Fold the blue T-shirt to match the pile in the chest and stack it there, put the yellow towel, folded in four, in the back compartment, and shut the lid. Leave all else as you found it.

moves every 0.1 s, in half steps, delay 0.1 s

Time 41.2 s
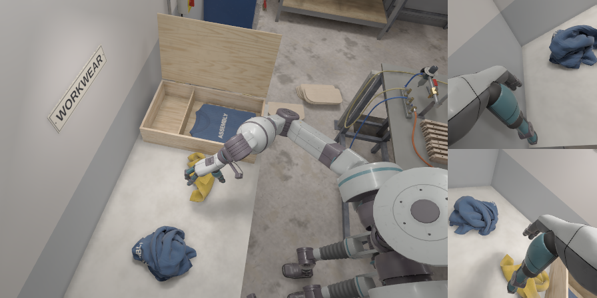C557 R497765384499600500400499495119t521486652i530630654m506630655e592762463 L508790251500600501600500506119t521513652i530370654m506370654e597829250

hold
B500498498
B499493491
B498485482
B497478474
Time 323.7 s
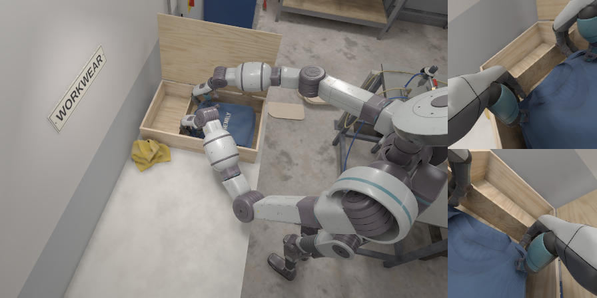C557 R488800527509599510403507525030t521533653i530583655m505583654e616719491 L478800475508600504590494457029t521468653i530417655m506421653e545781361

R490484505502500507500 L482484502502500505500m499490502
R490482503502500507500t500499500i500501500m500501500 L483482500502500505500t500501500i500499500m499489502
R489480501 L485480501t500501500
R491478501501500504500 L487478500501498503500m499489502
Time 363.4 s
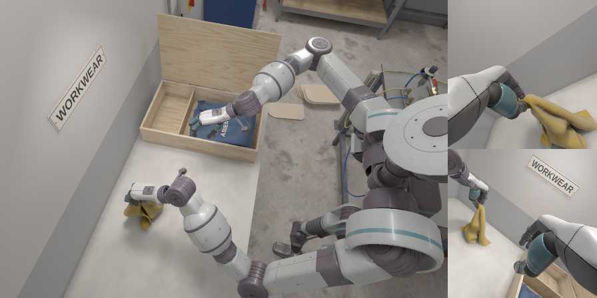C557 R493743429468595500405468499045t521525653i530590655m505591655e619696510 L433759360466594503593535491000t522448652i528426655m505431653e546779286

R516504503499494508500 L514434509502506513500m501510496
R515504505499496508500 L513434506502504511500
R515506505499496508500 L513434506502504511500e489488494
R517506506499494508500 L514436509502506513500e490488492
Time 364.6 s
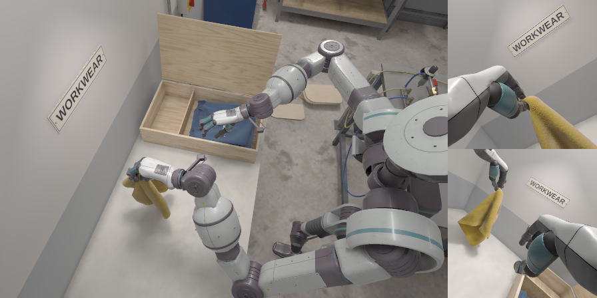C557 R502746431452587494413451489045t521525653i530590655m505591655e637703515 L441717364441580513578560483000t522447651i528425655m506431653e539772285

R509506499499496508500 L516440497502502511500e487484494
R511508499500496506500 L516442497504504512500e488484492
R509506499498496506500 L514440496504504512500
R509508499498496506500 L514442496502502511500
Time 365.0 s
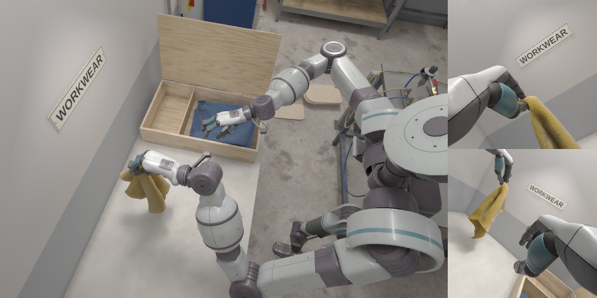C557 R504747431448585492416447487045t521525653i530590655m505591655e640705515 L444704364435574516572567483000t522447651i528425655m506431653e536769284

R511506499497494508500 L516440497502502511500
R511506499499494508500 L517440500504504512500
R511506499499496508500 L516440497504504512500
R509506499498496506500 L514440496502502511500
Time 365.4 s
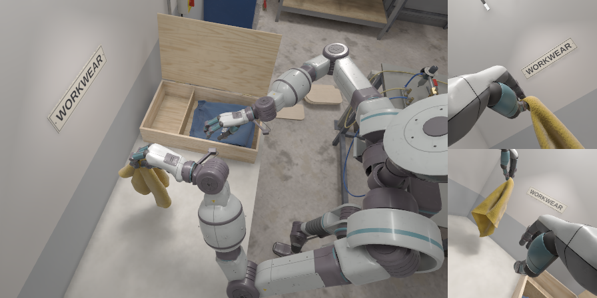C557 R506748431443582489420442484045t521525653i530590655m505591655e644707516 L447691363429568519566573483000t522447651i528425655m506431654e534765285

R509508499498496506500 L514440496502502511500
R509508499499496508500 L516440497502504511500e485478495
R511508498497496508500 L516442497504504512500e485478495
R509504499497496508500 L516440497504502512500
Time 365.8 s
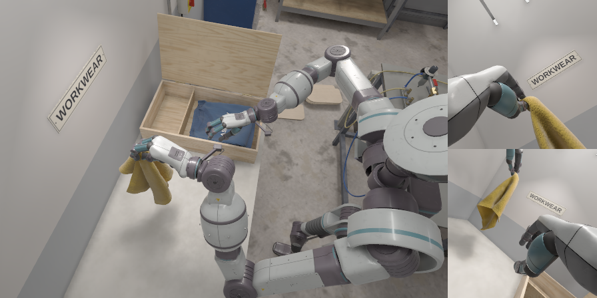C557 R507749430440579487423439483045t521525653i530590655m505591655e647709516 L450680363425563521560578483000t522447651i528425655m506431654e531762285

R508506501498496506500 L514446496502502511500
L508464496502502507500
L503488499
R499502497
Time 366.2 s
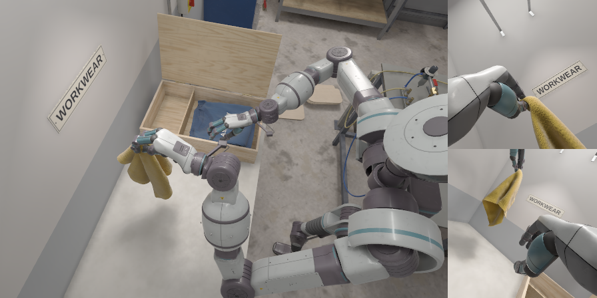C557 R509750430438577485425436482045t521525653i530590655m505591655e650710516 L452670362422558523555582484000t522447651i528425655m506431654e528758285

hold
hold
hold
R502500501 L502498501
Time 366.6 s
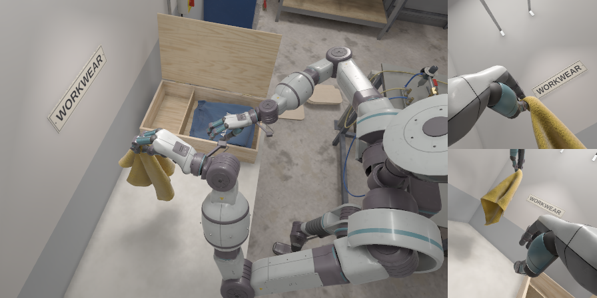C557 R508750430438577485425436482045t521525653i530590655m505591655e650710516 L452670362422558523555582484000t522447651i528425655m506431654e528758285

hold
hold
hold
hold
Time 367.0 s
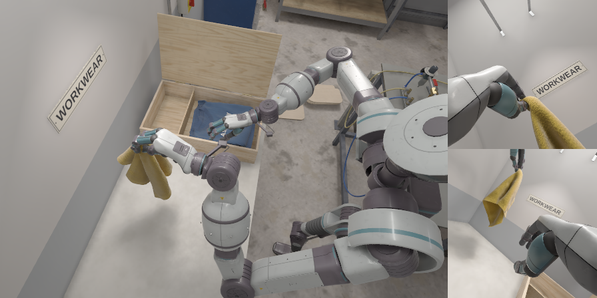C557 R509750430438577485425436482045t521525653i530590655m505591655e650710516 L452670362422558523555582484000t522447651i528425655m506431654e528758285

hold
hold
hold
hold
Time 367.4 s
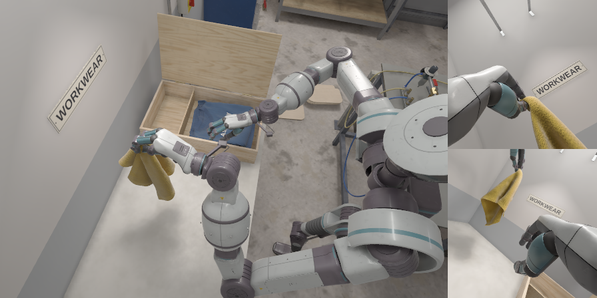C557 R509750430438577485425436482045t521525653i530590655m505591655e650710516 L452670362422558523555582484000t522447651i528425655m506431654e528758285

hold
hold
hold
hold
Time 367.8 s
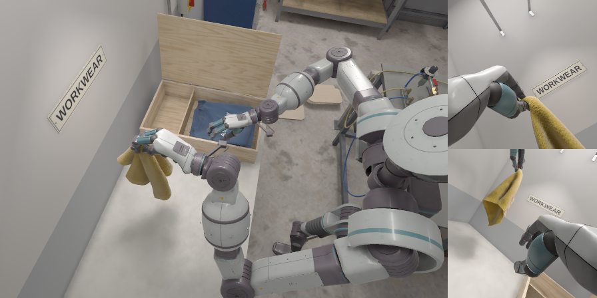C557 R509750430438577485425436482045t521525653i530590655m505591655e650710516 L452670362422558523555582484000t522447651i528425655m506431654e528758285

hold
hold
hold
hold
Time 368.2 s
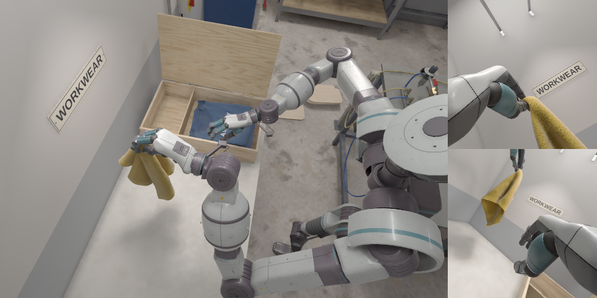C557 R509750430438577485425436482045t521525653i530590655m505591655e650710516 L452670362422558523555582484000t522447651i528425655m506431654e528758285

hold
hold
hold
hold
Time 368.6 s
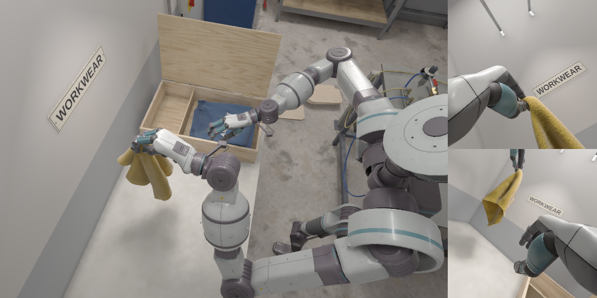C557 R509750430438577485425436482045t521525653i530590655m505591655e650710516 L452670362422558523555582484000t522447651i528425655m506431654e528758285

hold
hold
hold
hold
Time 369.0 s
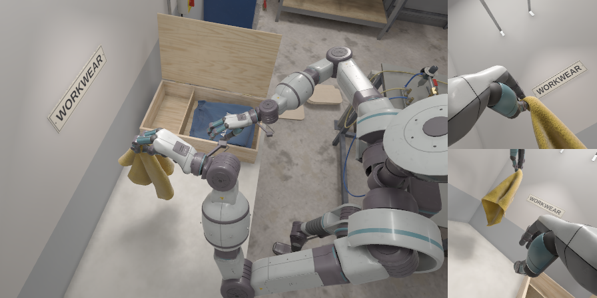C557 R509750430438577485425436482045t521525653i530590655m505591655e650710516 L452670362422558523555582484000t522447651i528425655m506431654e528758285

hold
hold
hold
hold
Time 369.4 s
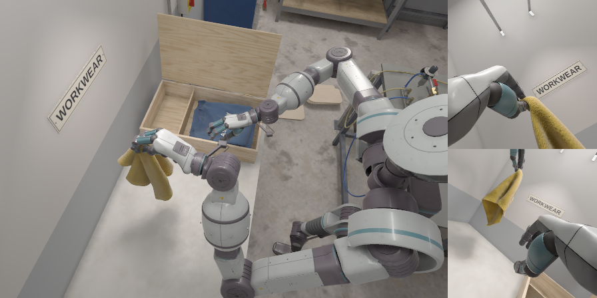C557 R509750430438577485425436482045t521525653i530590655m505591655e650710516 L452670362422558523555582484000t522447651i528425655m506431654e528758285

hold
hold
hold
hold
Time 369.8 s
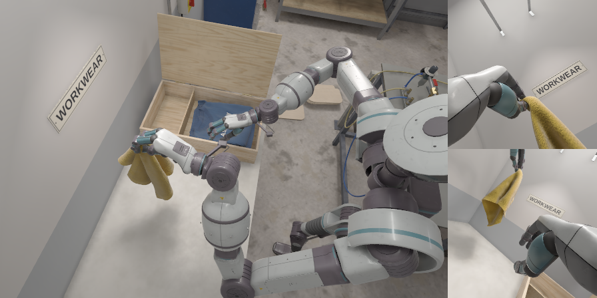C557 R509750430438577485425436482045t521525653i530590655m505591655e650710516 L452670362422558523555582484000t522447651i528425655m506431654e528758285

hold
hold
hold
hold
